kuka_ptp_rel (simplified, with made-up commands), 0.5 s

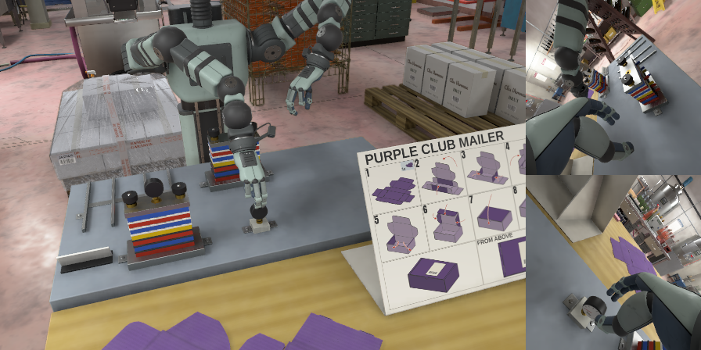R joints 114 -14 30 56 33 -16 -4, 670 -3 85, 0 0 -100, 100 -1 0, 33, tips 13 17 104, 20 63 105, 5 63 105, -9 34 55. L joints 155 50 30 117 27 -32 -81, 441 192 201, 0 0 -100, -42 91 0, 40, tips 13 -13 105, 20 -65 105, 6 -66 105, -8 -34 55. Torso joints 668. Base. Camera 1526 -210 648, -84 22 -49, 28 96 -4

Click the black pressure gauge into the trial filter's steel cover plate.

R: PTP_REL {A1 -3.42, A2 -0.55, A3 -1.05, A4 -1.25, A5 -0.94, A6 2.06, A7 0.39}
R: GRIP(31.7)
R: SET_thumb({thumb_x -0.9, thumb_y -6.7, thumb_z 2.1})
R: SET_index({index_x 0.0, index_y 1.4, index_z 1.1})
R: SET_middle({middle_x 0.0, middle_y 1.6, middle_z 1.0})
R: SET_ring({ring_x 1.0, ring_y -0.2, ring_z 0.4})
L: PTP_REL {A1 0.09, A2 0.05, A3 -0.02, A4 0.08, A5 0.04, A6 0.02, A7 0.00}
L: GRIP(39.6)
